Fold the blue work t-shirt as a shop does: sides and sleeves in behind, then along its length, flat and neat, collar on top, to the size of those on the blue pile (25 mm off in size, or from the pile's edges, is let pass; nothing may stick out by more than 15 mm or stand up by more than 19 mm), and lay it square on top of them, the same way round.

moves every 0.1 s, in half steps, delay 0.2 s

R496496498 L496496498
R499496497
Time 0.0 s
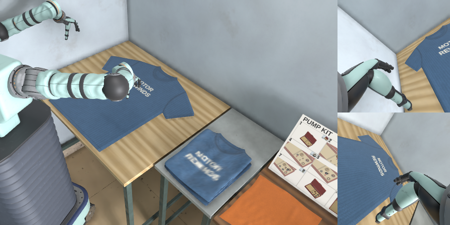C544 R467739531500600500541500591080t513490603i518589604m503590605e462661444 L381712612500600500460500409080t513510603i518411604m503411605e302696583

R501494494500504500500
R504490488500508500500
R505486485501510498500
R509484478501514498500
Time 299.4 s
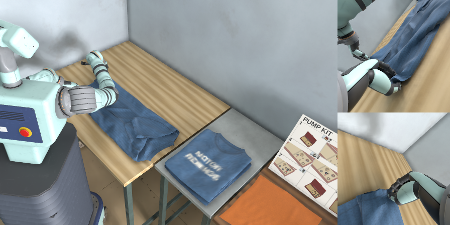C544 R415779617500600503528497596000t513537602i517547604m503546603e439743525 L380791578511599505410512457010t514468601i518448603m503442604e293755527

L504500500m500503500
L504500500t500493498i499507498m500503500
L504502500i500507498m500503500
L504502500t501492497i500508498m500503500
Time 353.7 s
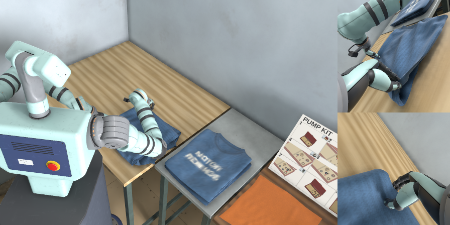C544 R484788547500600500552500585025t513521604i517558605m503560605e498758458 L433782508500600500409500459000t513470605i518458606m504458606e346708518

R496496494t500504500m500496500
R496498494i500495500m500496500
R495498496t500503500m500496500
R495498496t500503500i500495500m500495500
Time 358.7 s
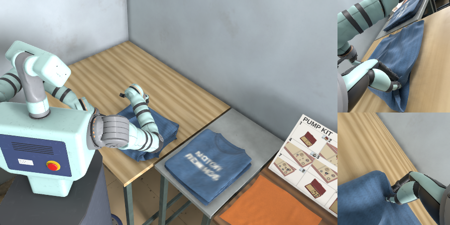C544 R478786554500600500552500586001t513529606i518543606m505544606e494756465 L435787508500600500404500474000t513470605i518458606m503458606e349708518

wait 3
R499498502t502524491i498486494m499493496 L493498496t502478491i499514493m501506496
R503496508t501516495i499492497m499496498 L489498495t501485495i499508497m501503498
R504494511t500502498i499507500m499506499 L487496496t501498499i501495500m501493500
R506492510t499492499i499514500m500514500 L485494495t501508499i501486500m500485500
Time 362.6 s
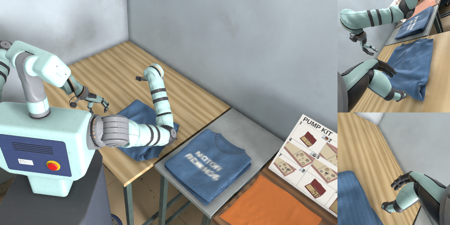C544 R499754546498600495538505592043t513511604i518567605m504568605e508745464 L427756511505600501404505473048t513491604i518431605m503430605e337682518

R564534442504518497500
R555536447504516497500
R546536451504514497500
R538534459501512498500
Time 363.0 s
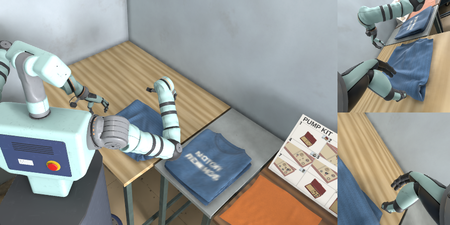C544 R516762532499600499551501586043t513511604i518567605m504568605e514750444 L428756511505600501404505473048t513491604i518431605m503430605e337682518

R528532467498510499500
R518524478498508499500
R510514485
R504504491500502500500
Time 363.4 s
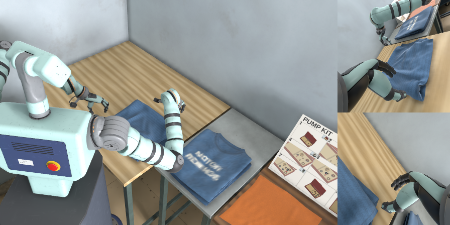C544 R524770524500600499558501581043t513511604i518567605m504568605e514752435 L428756511504600501404505473048t513491604i518431605m503430605e337682518

R500498496
hold
hold
R496496498500504500500t500499500i500501500m500501500
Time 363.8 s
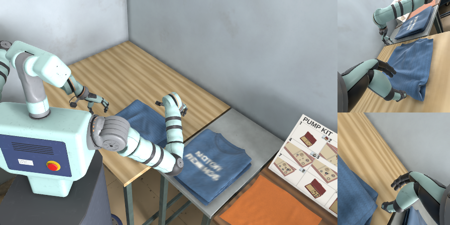C544 R525772522500600499559501581043t513511604i518567605m504568605e514752433 L427756511504600501404505473048t513491604i518431605m503430605e337682518

R496496498500508500500
R495498497501514498500
R494502495501520498500
R494506495500524500500
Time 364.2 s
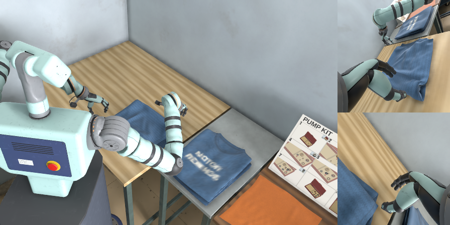C544 R525772522500600500563500578045t512511604i518568605m504568605e514753434 L428756511504600501404505473048t513491604i518431605m503430605e337682518

R491510496500530500500
R491516496501534498500
R491520496501534498500
R491526496500532500500
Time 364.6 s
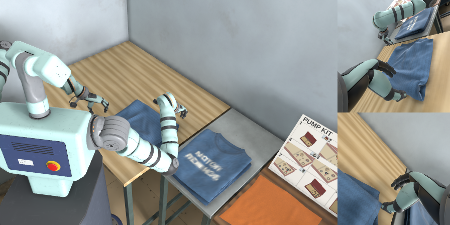C544 R523775522500600500580500560045t512511604i518568605m504568605e508758437 L427756511504600501404505473048t513491604i518431605m503430605e337682518

R491530496500530500500
R491534496501528498500
R493536496501522498500
R495528497500516500500
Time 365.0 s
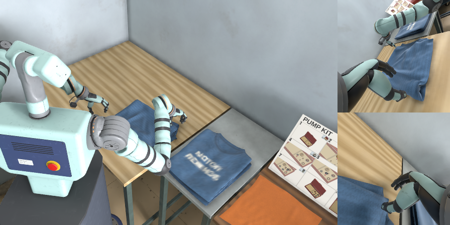C544 R522783521500600500592500540045t512511604i518568605m504568605e500762440 L427756511504600501404505473048t513491604i518431605m503430605e337682518

R497520496500510500500
R497510496
hold
R498496499
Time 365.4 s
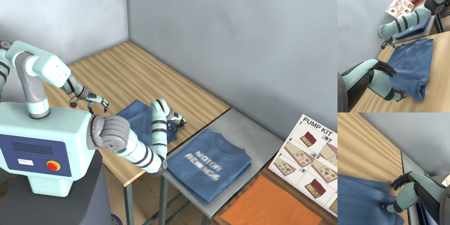C544 R522788521500600500595500532045t513511604i518568605m504568605e498764440 L427756511504600501404505473048t513491604i518431605m503430605e337682518

Rt500499500
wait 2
R496496498t500503500i500499500
R495496497t501509500i500495500m500498500
R495496497t500504500i500496500m500496500
R495496497t500505500m500498500
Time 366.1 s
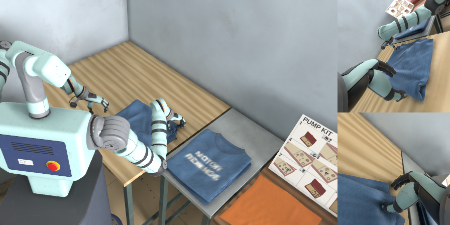C544 R521788521500600500595500532042t513512604i518567605m504568605e497764440 L427756511504600501404505473048t513491604i518431605m503430605e337682518

R493498496t500501500i500498500m500499500
R493498496t500504500i500495500m500495500
R495496497
R495496497t500504500i500495500
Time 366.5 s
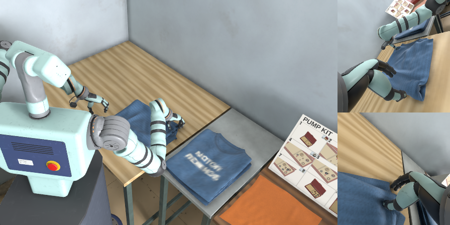C544 R520788520500600500595500532034t513517604i518563605m504565605e497765440 L427756511504600501404505473048t513491604i518431605m503430605e337682518

R495496497t500504500i500496500m500495500
R495496497m500499500
R495496497t501511497i500493498m500496499
R495498497t501518494i500488496m500494498
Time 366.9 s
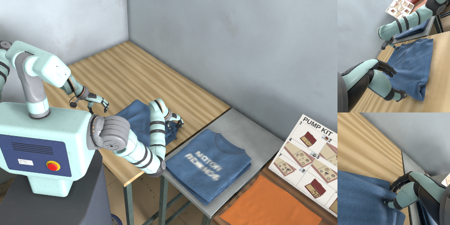C544 R519788520500600500595500532025t513521605i518557605m504559605e496765440 L427756511504600501404505473048t513491604i518431605m503430605e337682518

R493498496t501519494i500488496m500493498
R493496496t501513496
R495496497i500495499m500496500
R495496497t501507498i499494499
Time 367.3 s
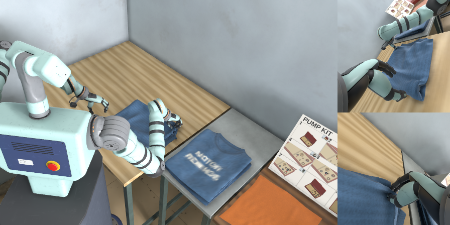C544 R518788520500600500595500532003t514535601i518548602m504553603e495765440 L427756511504600501404505473048t513491604i518431605m503430605e337682518

R495496497t501508497i499493498m500496499
R495496497t501509497i499492498m500496499
R493496496t501510496i500491497m500496499
Rm500496499
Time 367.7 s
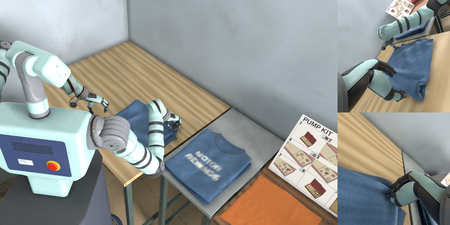C544 R517788519500600500595500532002t514535601i517548603m504551603e495766440 L427756511504600501404505473048t513491604i518431605m503430605e337682518

R497498496t501511496i500490497m500496499
hold
Rm500496499
R498496499t501513495i499489496m500495499
hold
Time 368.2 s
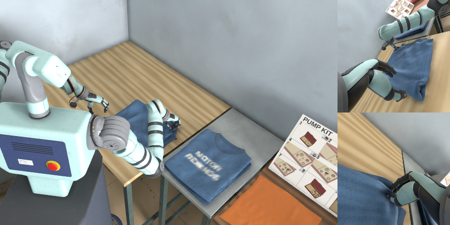C544 R517788519500600500595500532001t514535602i518547604m504549604e494766439 L427756511504600501404505473048t513491604i518431605m503430605e337682518

hold
Rt501514494i499488495m500495498
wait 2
R500490500
R504482502500498500500
R505476503500494500500e513492509
R509470504500494500500e515490510
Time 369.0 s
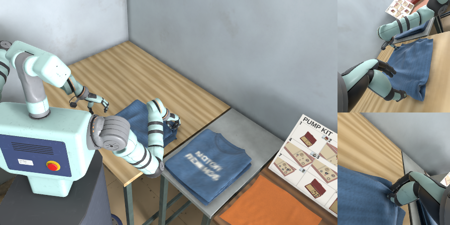C544 R517787519500600500595500532001t513534603i516547605m503548604e494766440 L427756511504600501404505473048t513491604i518431605m503430605e337682518

R506472505500496500500
R503480504500496500500
R502488501
hold
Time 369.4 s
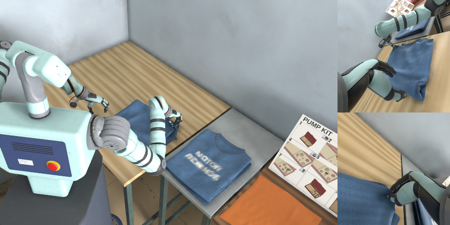C544 R519782521500600500593500537001t513534603i516547605m503548604e497764442 L428756511504600501404505473048t513491604i518431605m503430605e337682518

hold
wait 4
R502496501500498500500
R504494506500496500500
R507494512500492500500
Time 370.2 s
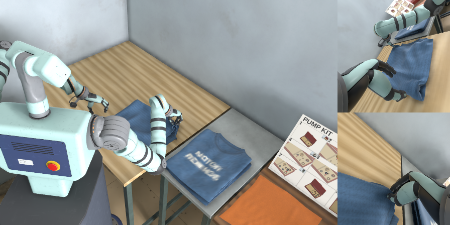C544 R520782521500600500593500537001t513534603i516547605m503548604e497764442 L427756511504600501404505473048t513491604i518431605m503430605e337682518

R512492517500490500500
R514492518500490500500
R512492517501490498500
R509492513503490499500
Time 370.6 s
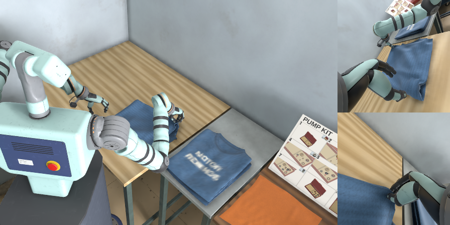C544 R522781525500600499590500544001t513534603i516547605m503548604e501761444 L427756511504600501404505473048t513491604i518431605m503430605e337682518

R506492510502494501500
R503494504500498500500
hold
hold
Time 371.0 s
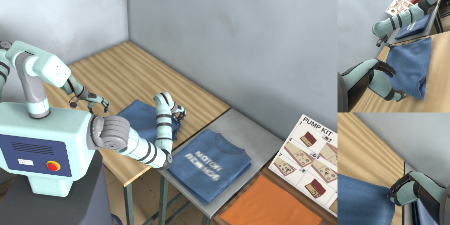C544 R524780527500600500588500548001t513534603i516547605m503548604e503759445 L428756511504600501404505473048t513491604i518431605m503430605e337682518

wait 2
L504498493499500497500
L509498487
L520498477496498498500
L531498468494494499500
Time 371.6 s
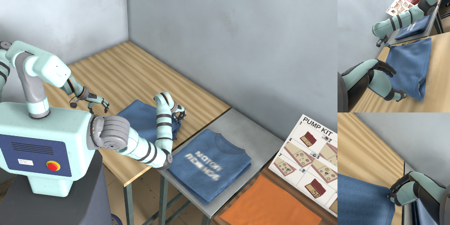C544 R524780527500600500588500548001t513534603i516547605m503548604e503759445 L428756510505600501404505473048t513491604i518431605m503430605e337682518

L541500458494494499500
L549504450493494496500
L555508447491492496500
L558510441489490495500
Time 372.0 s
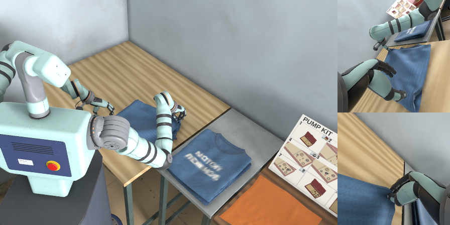C544 R524780527500600500588500548001t513534603i516547605m503548604e503759445 L437756502506600496405505469048t513491604i518431605m503430605e345685519

L561512439489490495500
L563516440487490494500e570538485
L562522441487490494500
L559524444489490495500
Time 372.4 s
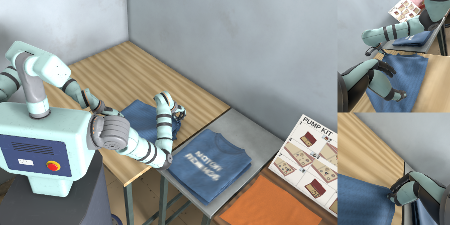C544 R524780527500600500588500548001t513534603i516547605m503548604e503759445 L453760488510599487408504460048t513491604i518431605m503430605e364694517

L554526449490490493500
L549528455488488492500
L541534462489488490500
L536540468492490489500
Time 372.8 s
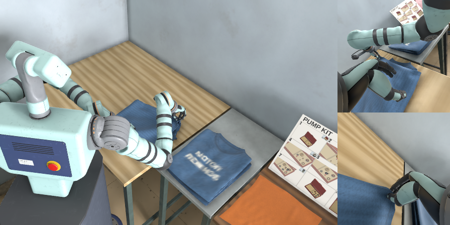C544 R524780527500600500588500548001t513534603i516547605m503548604e503759445 L466767476515597479412504452048t513491604i518431605m503430605e376706511

L528540474494492490500
L521534479497492492500
L513522486498494495500
L506512492497496496500
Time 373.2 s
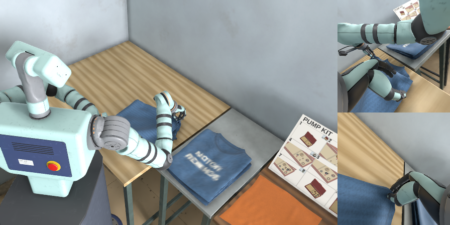C544 R524780527500600500588500548001t513534603i516547605m503548604e503759445 L473775470523594476416507446048t513491604i518431605m503430605e381718505

L502506496e496518494
hold
hold
hold
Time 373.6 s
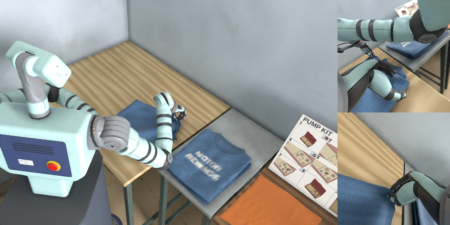C544 R524780527500600500588500548001t513534603i516547605m503548604e503759445 L474778470525594475417507445048t513491604i518431605m503430605e381722504

L497502496t500499500i500501500m500501500
L496510494
L496518494499500502500e498526490
L495524491e492542485
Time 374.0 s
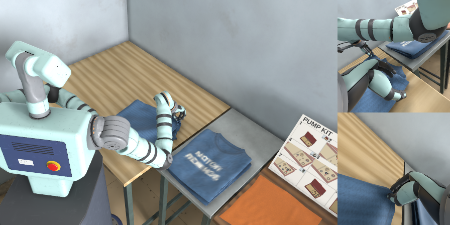C544 R524780527500600500588500548001t513534603i516547605m503548604e503759445 L474779469525594475417507445047t513491604i518431605m503431605e381723503

L496528494e489548481
L497528496502500501500e490546479
L497522496e495530484
L497514496500500500500
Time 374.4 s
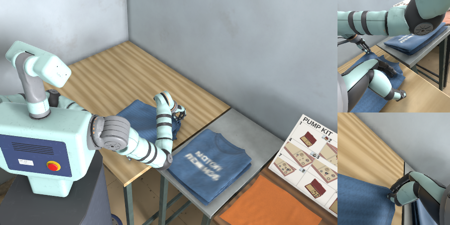C544 R524780527500600500588500548001t513534603i516547605m503548604e503759445 L474785468523594475417506445046t513490604i518432605m503431605e378733500

hold
L498500499
hold
hold
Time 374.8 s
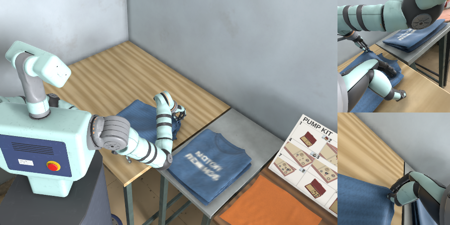C544 R524780527500600500588500548001t513534603i516547605m503548604e503759445 L474788468523594475417506445046t513490604i518432605m503431605e378735499

hold
Lt500498500i500502500m500502500
L500498500t500495500i500503500
L502498501t500498500i500502500m500502500
L504496502t500498500
Lt500492499i500506499m500503499
L503498499t500496500i500505500m500505500
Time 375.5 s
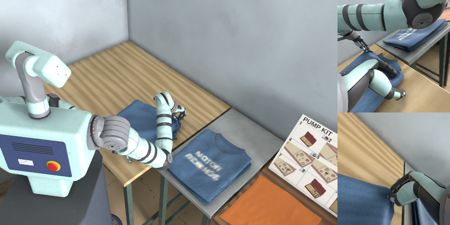C544 R524780527500600500588500548001t513534603i516547605m503548604e503759445 L474788468523594475417506445041t513487604i518434605m504433605e378734498

L503498499t500496500
L502498501t500497501i500503501m500504501
Li500504500m500504500
L500498500t500496500i500504500m500505500
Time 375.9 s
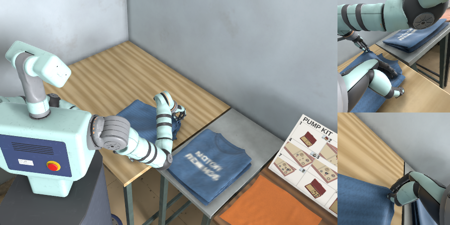C544 R524780527500600500588500548001t513534603i516547605m503548604e503759445 L475788469523594475417506445032t513483604i518438605m504438605e379734498

L502498501t500495500i500505500m500505500
L502496501t500497499i500501500m500501500
L502496501t500491498i500505499m500502499
L502498501t500496500i500504500m500504500
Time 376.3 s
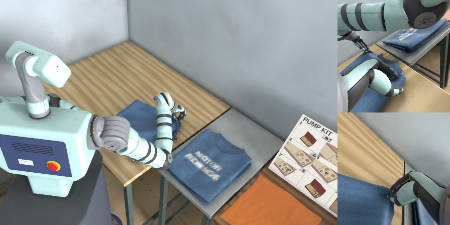C544 R524780527500600500588500548001t513534603i516547605m503548604e503759445 L476788469523594475417506445024t513479605i518443605m504443605e380734498

hold
L500498500t500499501i500503501m500503501
L502498501t500497500i500504500m500504500
Rt502515494 L502498501t500496500i500505500m500505500
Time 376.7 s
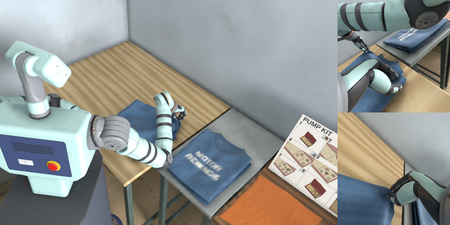C544 R524780527500600500588500548001t513534603i516547605m503548604e503759445 L477788470523594475417506445014t513473604i518447605m504446605e380734498

L502496501t500496500i500506500m500505500
Lt500496500i500505500m500505500
L501498498t500496500i500506500m500505500
Lt500495500i500506499m500505500
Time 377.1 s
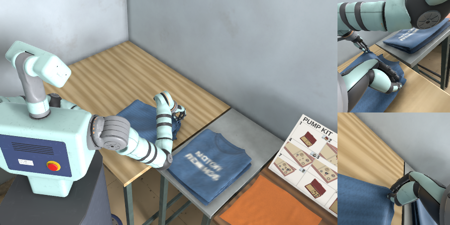C544 R524780527500600500588500548001t513534603i516547605m503548604e503759445 L478788470523594475417506445006t513470604i518452606m504451605e381733498

Lt499495500i500506499m500505500
Lt499495500i500506498m500505500
Lt500493500m500506500
Lt500492499i500502499m500504499
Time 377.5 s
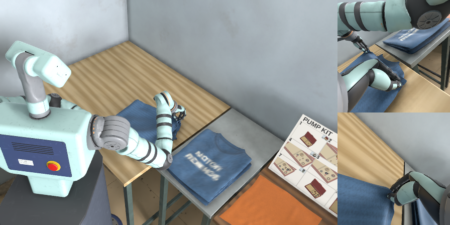C544 R524780527500600500588500548001t513535603i516547605m503548604e503759445 L478788470523594475417506445000t513467605i518458605m504456606e381733498

Lt501487496i499506498m500504498
Lt502478492i498513495m500507496
Lt503475489i497517492m501508495
Lm501508496
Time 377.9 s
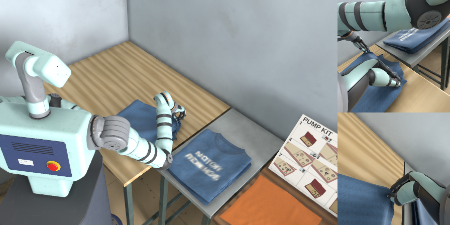C544 R524780527500600500588500548001t513535603i516547605m503548604e503759445 L478788470523594475417506445000t512463605i518457606m503460605e381733498

hold
hold
hold
R496494498 L496490500
R495492497 L495482502
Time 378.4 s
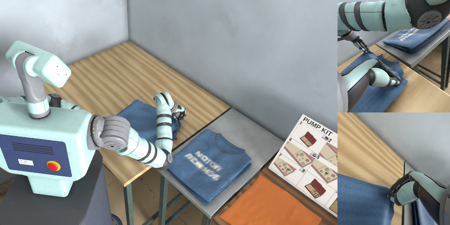C544 R524780527500600500588500548001t513535603i516547605m503548604e503759445 L478788470523594475417506445000t513461605i519459605m505461605e381733498

R493488496 L496474505502500501500
R491486496 L495466506503500504500
R491486496 L493464505503500504500
R491486496 L493464505
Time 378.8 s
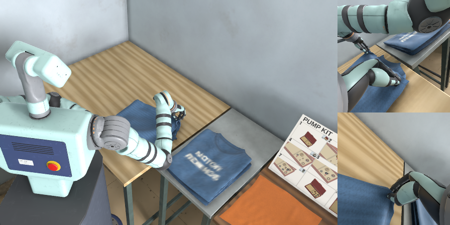C544 R523779527500600500588500548001t513535603i516547605m503548604e503760445 L478785471523594475417506445000t513461605i519459605m505461605e380732499

R491488496 L496470505502500501500
R493492496 L496482503t500502500i499500500m498497500
R497494496 L497490501t499503499i499499500
Lm498496501
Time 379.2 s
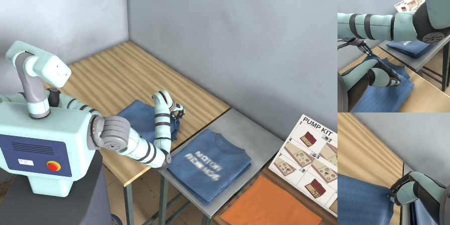C544 R522777527500600500588500548001t513535603i516547605m503548604e501760445 L476778473521595477417505445000t513461605i519459605m505461605e380727502

Lt499500499m499498501
Lt500496498i500503499m499500500
hold
L495498496t500503500i501497501m499495501
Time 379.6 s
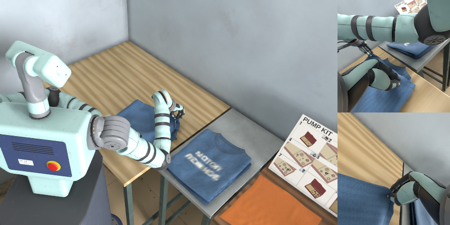C544 R522777526500600500588500548001t513535603i516547605m503548604e501760445 L476777473521595477417505445000t512464604i518457606m503458606e380727502

L493500492503500499500t500516501i500485502m499484502
L490504488504500495500t500523501i500479501m499477502
L489506486505498494500t500522500i500480499m501483499e496510498
Re510496498 L488510483507498495500i499487498m502488498e498512495
L490514484507500495500t501506499
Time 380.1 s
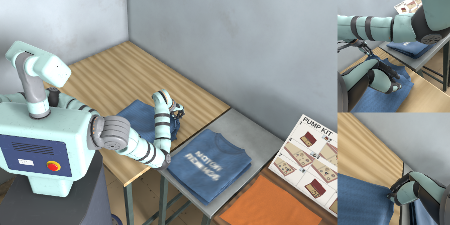C544 R522777526500600500588500548001t513535603i516547605m503548604e501760445 L475778472523595478417507445016t512475605i519446607m501445607e379729501

L495518488t501502500
L495520491501500498500
L498520495501500498500
L500518496503500499500e495524487
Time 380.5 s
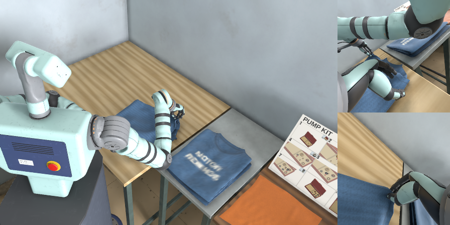C544 R522777526500600500588500548001t513535603i516547605m503548604e502760445 L474782469526595482418512445042t512488604i518433605m503434605e379732500

L500512496e493528483
L499506497501500498500e493522488
L499502497
hold
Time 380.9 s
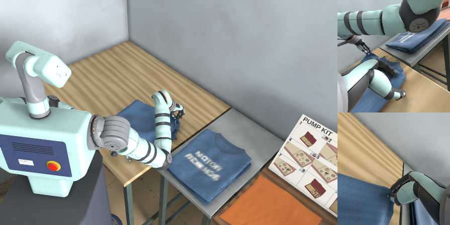C544 R522777526500600500588500548001t513535603i516547605m503548604e502760445 L474786468527595483418514445042t512488604i518433605m503433605e377738497

hold
hold
L496498498
L496500498
L498502499
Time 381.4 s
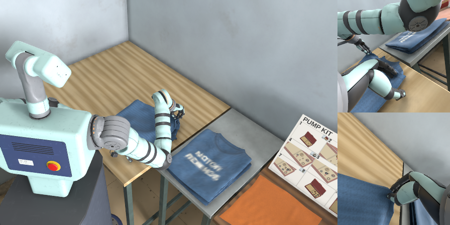C544 R522777526500600500588500548001t513535603i516547605m503548604e502760445 L474787468527595483418514445042t512488604i518433605m503433605e377739496

L498506499
L498508499
L498508499
L499506497
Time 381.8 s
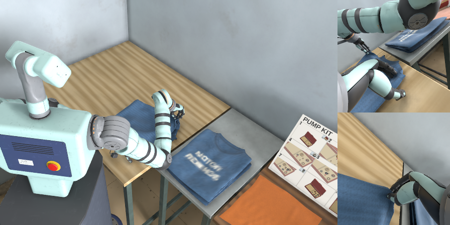C544 R522777526500600500588500548001t513535603i516547605m503548604e502760445 L474788468527595484418514445042t512488604i518433605m503433605e377739496

L499504497
hold
hold
L498498499m500500501
